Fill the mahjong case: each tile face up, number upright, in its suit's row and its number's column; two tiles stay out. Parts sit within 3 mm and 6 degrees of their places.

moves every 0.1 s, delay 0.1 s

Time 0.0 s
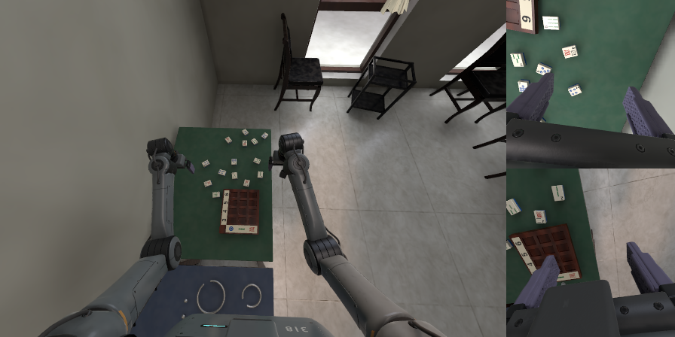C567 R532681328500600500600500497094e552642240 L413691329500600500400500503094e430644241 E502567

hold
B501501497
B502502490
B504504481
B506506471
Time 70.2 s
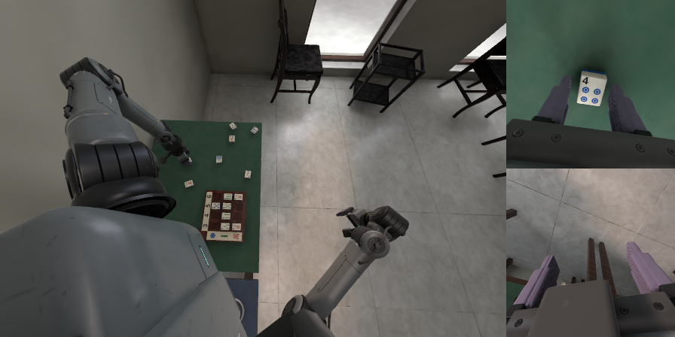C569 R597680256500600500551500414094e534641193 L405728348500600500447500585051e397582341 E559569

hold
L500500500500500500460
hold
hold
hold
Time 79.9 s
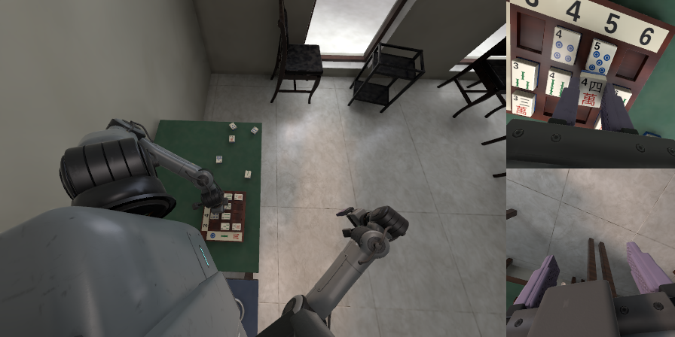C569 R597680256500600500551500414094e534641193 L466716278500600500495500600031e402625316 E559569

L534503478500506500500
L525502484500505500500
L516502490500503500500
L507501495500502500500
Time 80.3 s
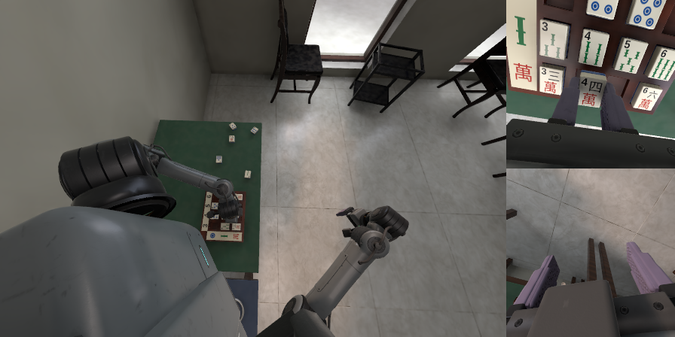C569 R597680256500600500551500414094e534641193 L480717270500600500503500600031e411636307 E559569

hold
L499500500
hold
L500501500
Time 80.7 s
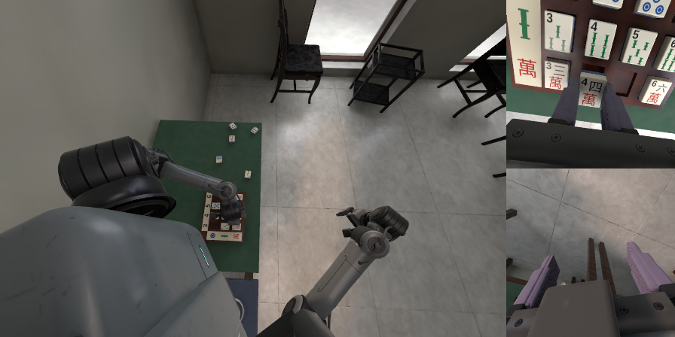C569 R597680256500600500551500414094e534641193 L481717269500600500504500600031e411636306 E559569

L500506500
L499511501
L499512501
L500511500
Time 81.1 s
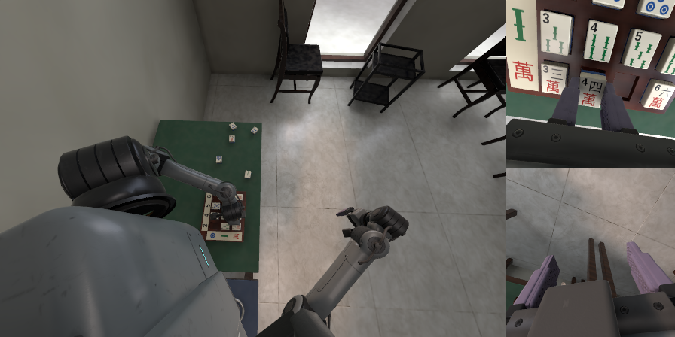C569 R597680256500600500551500414094e534641193 L481721269500600500504500600031e412635308 E559569

L500509500
L500506500500500500510
L500503501500500500508
hold
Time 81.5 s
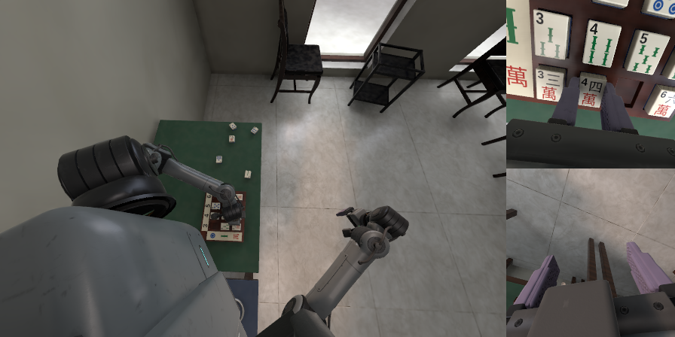C569 R597680256500600500551500414094e534641193 L481724269500600500504500600031e413635310 E559569

hold
L500500500
hold
hold
hold
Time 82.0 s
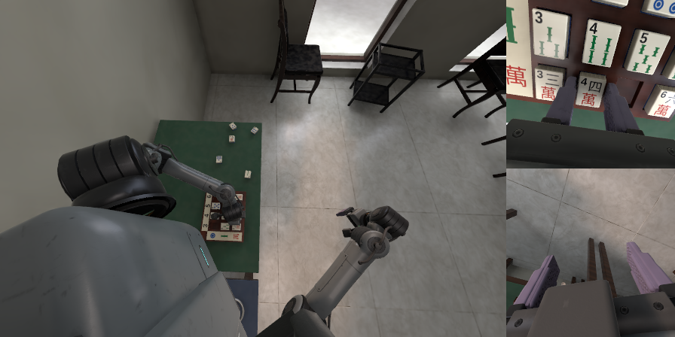C569 R597680256500600500551500414094e534641193 L481724269500600500504500600039e413635311 E559569

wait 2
L500495500
L500491501
L499489505500504500500
L499489512500509500512
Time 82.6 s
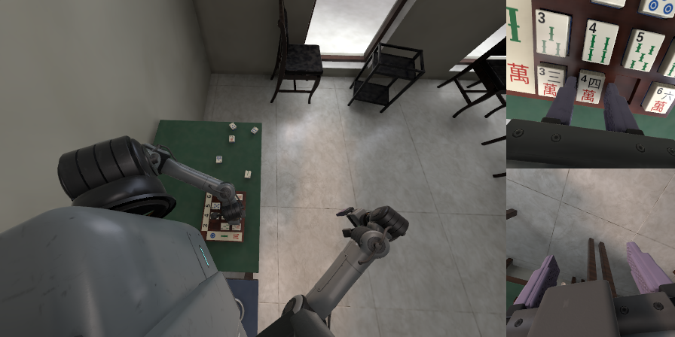C569 R597680256500600500551500414094e534641193 L481721270500600500507500600039e412635310 E559569

L498492524500514500500
L497495535500517500500
L495498544500517500500
L494500550500517501500
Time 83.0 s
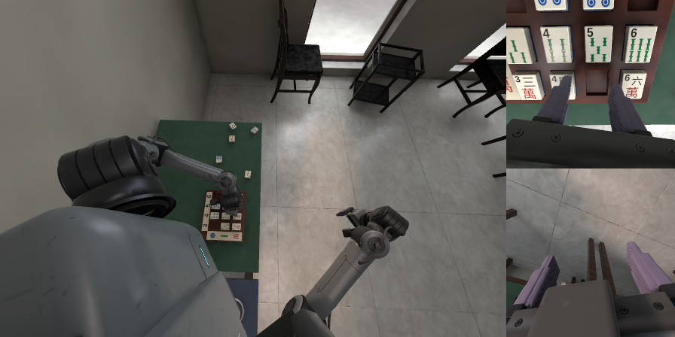C569 R597680256500600500551500414094e534641193 L480718282500600500527500596051e412631316 E559569

L494500553500517500500
L494500553500518500500
L493500553500518500500
L494500553500517500500
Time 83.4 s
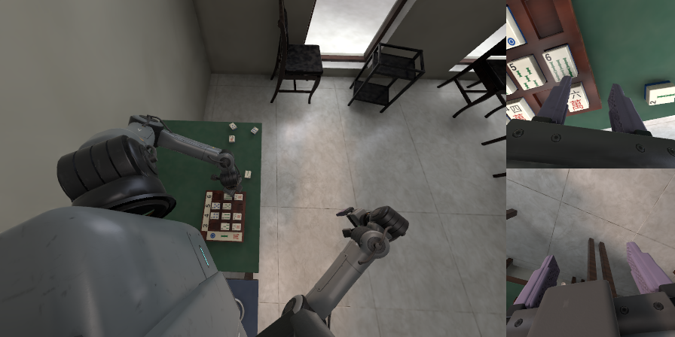C569 R597680256500600500551500414094e534641193 L477719308500600500554500584051e411617331 E559569

L495500553500517500500
L495500553500518500500
L494499553500518500500
L494499553500517500500
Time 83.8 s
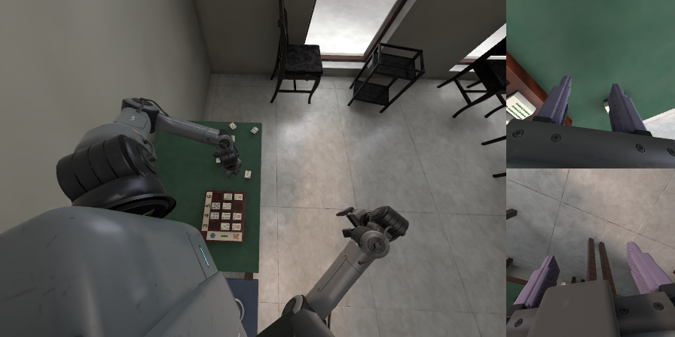C569 R597680256500600500551500414094e534641193 L474719328500600500573501569051e411610336 E559569

L494500552501517500500
L495500552501517500500
L494500552500518500500
L494500553500518500500
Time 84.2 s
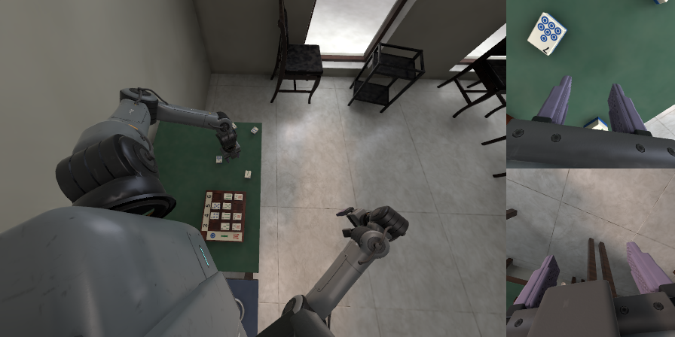C569 R597680256500600500551500414094e534641193 L472718352500600500588500547051e413605341 E559569

L494501553500517500500
L494503551500517500500
L495504547500518500500
L496504540501518500500
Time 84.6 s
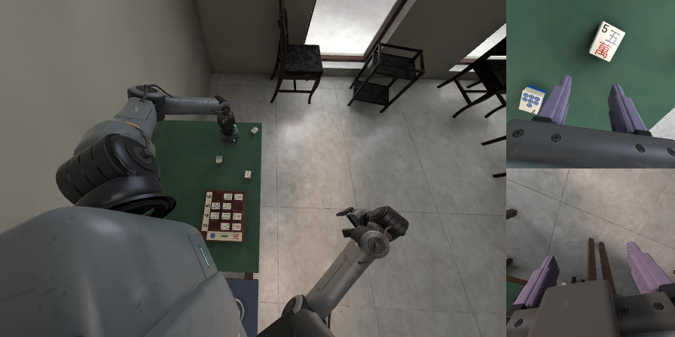C569 R597680256500600500551500414094e534641193 L469719375500600499597500522051e419604343 E559569

L497504529501515500500
L497503519500511500500
L498501509500506500500
hold
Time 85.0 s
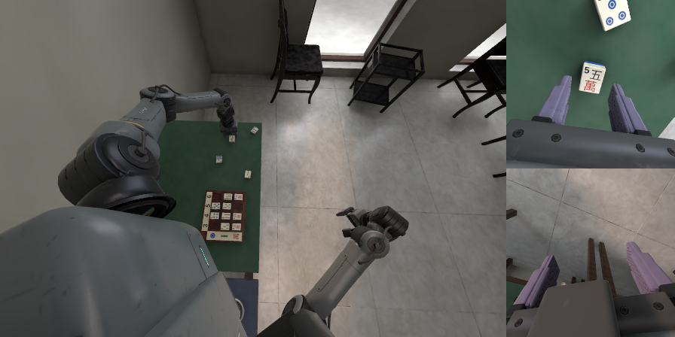C569 R597680256500600500551500414094e534641193 L468721386500600499600500502051e427607344 E559569

L500500500
hold
L501501500
L501507500
L501512500
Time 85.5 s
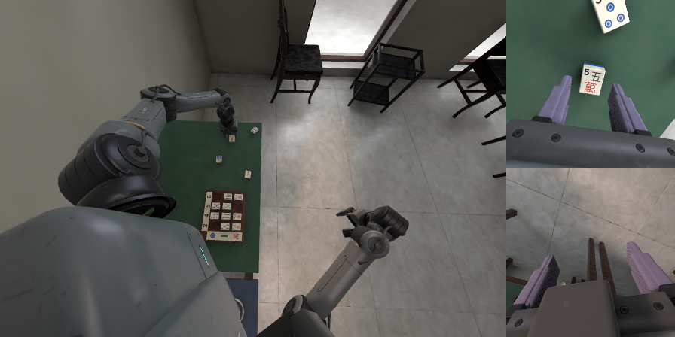C569 R597680256500600500551500414094e534641193 L468721387500600500600500502051e427607344 E559569

L501514500
L500513500500500500460
L500510500501500500460
L500507500501500500460
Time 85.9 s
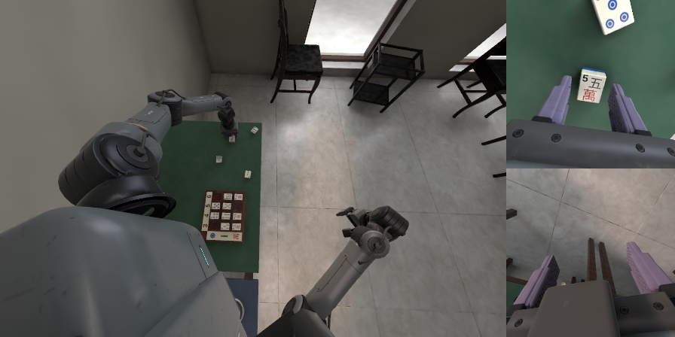C569 R597680256500600500551500414094e534641193 L468726387500600499600500502051e431610343 E559569

hold
L500501501500500500460
L500500500500500500469
hold
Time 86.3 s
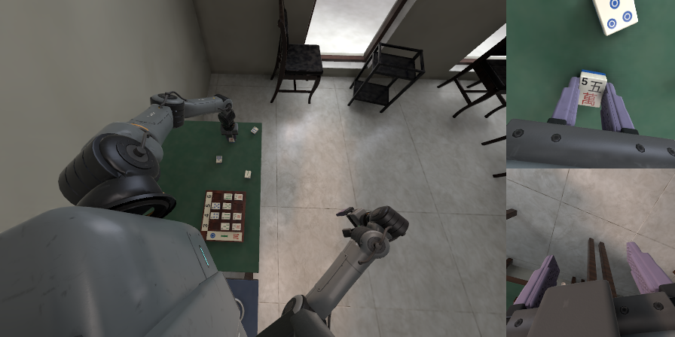C569 R597680256500600500551500414094e534641193 L468728387500600500600500502031e432611343 E559569

L500500500
hold
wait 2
L500493500500495500500
L500486499500490500500
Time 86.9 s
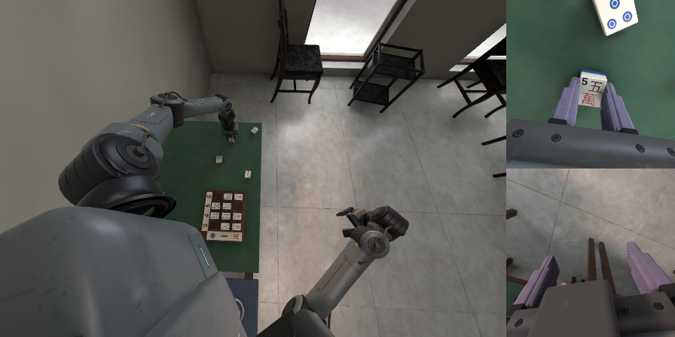C569 R597680256500600500551500414094e534641193 L468728386500600500600500503031e431611343 E559569

L500481495500486500500
L501481488499484500500
L503483477499483500500
L504486466500483500500
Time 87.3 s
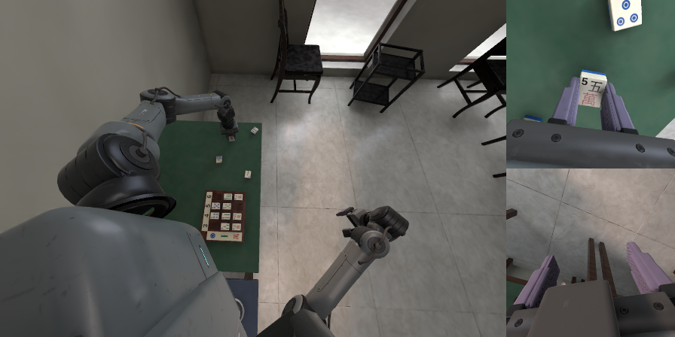C569 R597680256500600500551500414094e534641193 L469721384500600500598500521031e425607344 E559569

L505490456500483500500
L506494449499482500500
L508497447499482500500
L508499447500482500500
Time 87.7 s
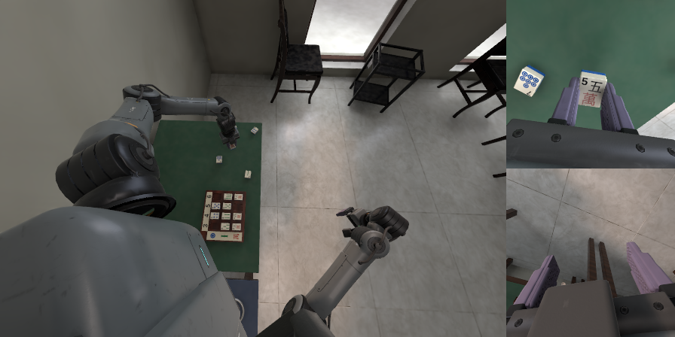C569 R597680256500600500551500414094e534641193 L471716366500600500589500546031e415603342 E559569

L507500447500482500500
L506500447499483500500
L507500448499483500500
L507501448500482500500
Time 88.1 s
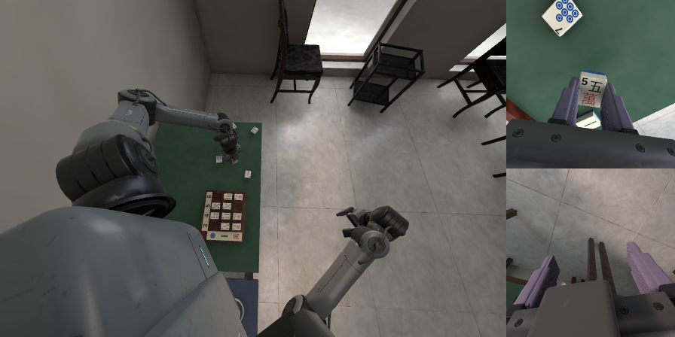C569 R597680256500600500551500414094e534641193 L474716339500600500571500571031e411607338 E559569

L507501447500482500500
L507500447500482500500
L507500447500482500500
L507500448500483500500
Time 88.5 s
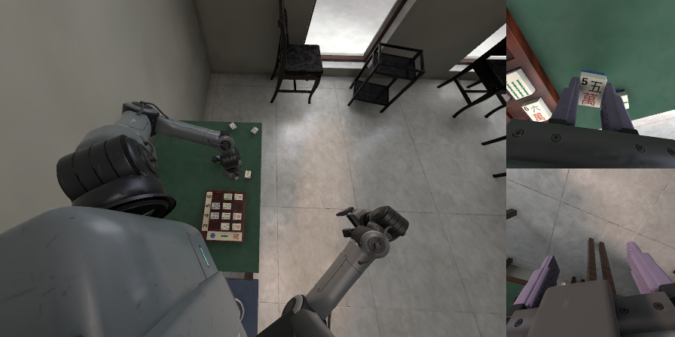C569 R597680256500600500551500414094e534641193 L477716319500600500552500586031e411613334 E559569

L506501447499483500500
L506502448499483500500
L506503453500482500500
L505503460500483500500
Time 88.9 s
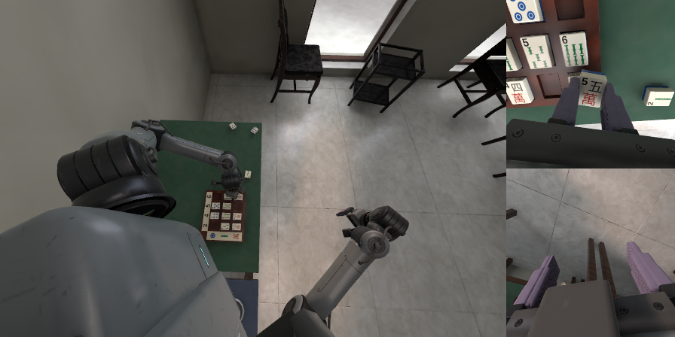C569 R597680256500600500551500414094e534641193 L480716296500600500528500596031e412624324 E559569

L504502471500486500500
L503502481500489500500
L501501491500494500500
hold
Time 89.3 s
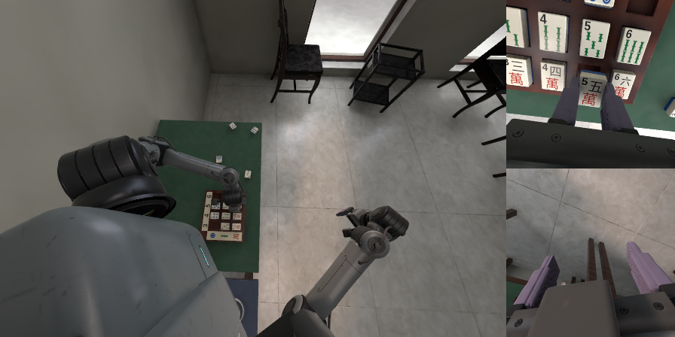C569 R597680256500600500551500414094e534641193 L482717282500600500506500600031e413632315 E559569

L500500501
hold
L500501500
L501506500
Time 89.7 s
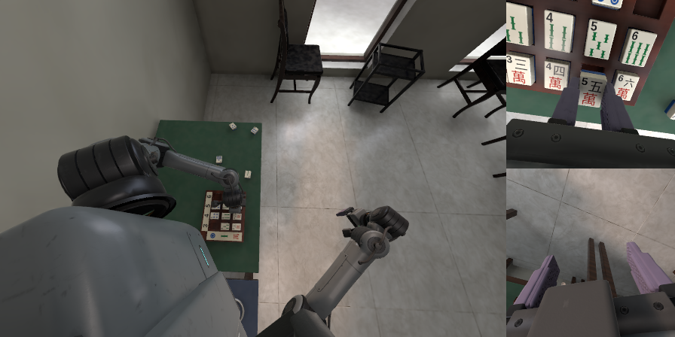C569 R597680256500600500551500414094e534641193 L482718282500600500504500600031e413632315 E559569

L501511501
L501512501
L500511500
L500509500
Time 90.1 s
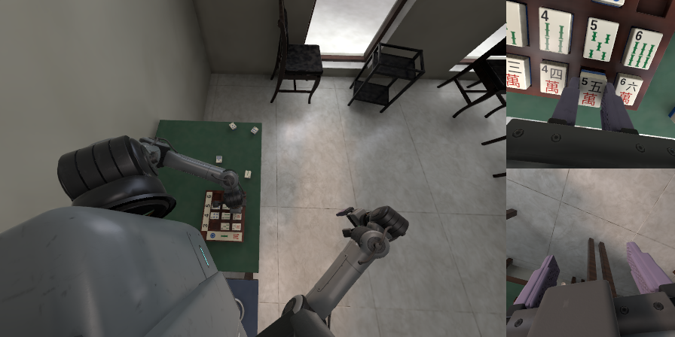C569 R597680256500600500551500414094e534641193 L482721282500600500504500600031e413632315 E559569

L500507500500500499510
L500503500500500500508
hold
hold
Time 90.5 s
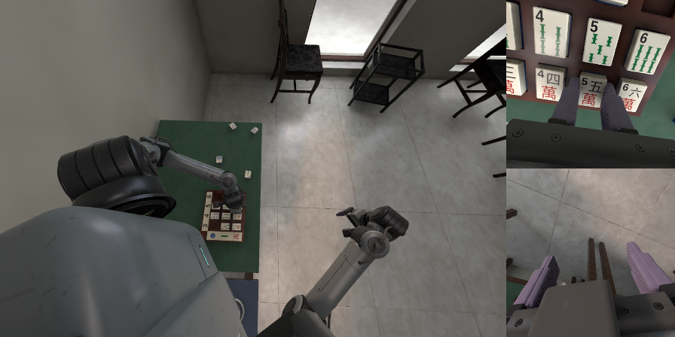C569 R597680256500600500551500414094e534641193 L482724282500600500504500600031e413632315 E559569

hold
hold
hold
hold
L500495500
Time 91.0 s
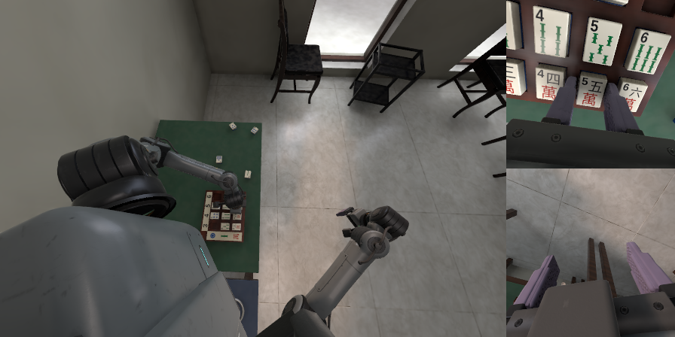C569 R597680256500600500551500414094e534641193 L482724282500600500504500600039e413632315 E559569

L500491501
L501489505500504500500
L502489509500510500512
L504492518500515500500
